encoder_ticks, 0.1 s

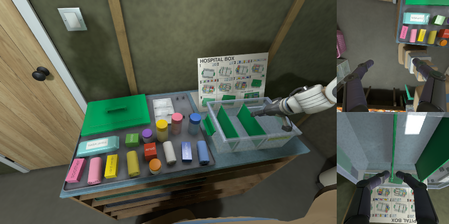R joints 106 94 -116 112 -51 -19 22, 379 -548 133, 52 -10 -85, 19 98 0, 13, tips 0 -15 146, 0 15 147. L joints 154 31 -139 95 -82 49 -137, 368 349 384, 0 0 -100, 0 -100 0, 91, tips 0 54 146, 0 -53 147. Torso joints 529. Base. Head -18 46. Camera 95 -27 599, 66 -21 -72, -31 -95 0
3259,3122,724,3323,1470,1828,2301,13,0,-15,146,0,15,147,3805,2405,464,3124,1118,2609,491,91,0,54,146,0,-53,147,529,0,0,2048,1843,2570

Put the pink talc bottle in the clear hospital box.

3278,3105,763,3345,1399,1840,2330,20,0,-22,146,0,21,147,3804,2404,463,3123,1119,2610,490,92,0,55,146,0,-54,147,529,0,0,2048,1844,2571
